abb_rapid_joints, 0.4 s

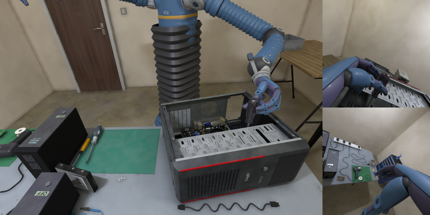R joints 106 19 -83 75 -109 84 -125, 870 12 627, 0 0 -100, 100 0 0, 116, tips 15 -27 139, 23 111 142, 6 111 142, -11 112 137. L joints -39 52 40 103 5 -29 134, 516 901 243, 93 -3 -36, -5 -100 -5, 28, tips 14 -19 145, 24 -62 142, 6 -61 142, -10 -36 58. Torso joints 468. Camera 1056 1096 598, -50 -67 -55, -76 64 -9
T_ROB_R: MoveAbsJ [106.0,18.8,-83.3,74.5,-109.1,84.4,-124.6], vmax, fine, tool0;
T_ROB_R: g_MoveTo 116.2;
T_ROB_R: Set_thumb [15.0,-27.0,138.7];
T_ROB_R: Set_index [23.0,110.7,142.2];
T_ROB_R: Set_middle [6.1,111.0,142.1];
T_ROB_R: Set_ring [-10.6,111.5,137.5];
T_ROB_L: MoveAbsJ [-39.4,52.5,39.9,102.6,5.0,-28.7,133.9], vmax, fine, tool0;
T_ROB_L: g_MoveTo 28.2;
T_ROB_L: Set_thumb [14.1,-18.7,145.0];
T_ROB_L: Set_index [23.8,-62.2,141.7];
T_ROB_L: Set_middle [6.3,-61.5,141.5];
T_ROB_L: Set_ring [-9.6,-36.0,58.1];
Set_torso [467.8];

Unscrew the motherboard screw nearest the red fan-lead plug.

T_ROB_R: MoveAbsJ [105.9,18.9,-83.3,74.6,-109.1,84.4,-124.6], vmax, fine, tool0;
T_ROB_L: MoveAbsJ [-60.1,65.1,45.7,92.0,17.9,1.7,132.8], vmax, fine, tool0;
T_ROB_L: g_MoveTo 13.2;
T_ROB_L: Set_thumb [15.7,-34.9,145.2];
T_ROB_L: Set_index [21.8,-53.4,138.8];
T_ROB_L: Set_middle [6.2,-52.2,137.7];
Set_torso [468.9];
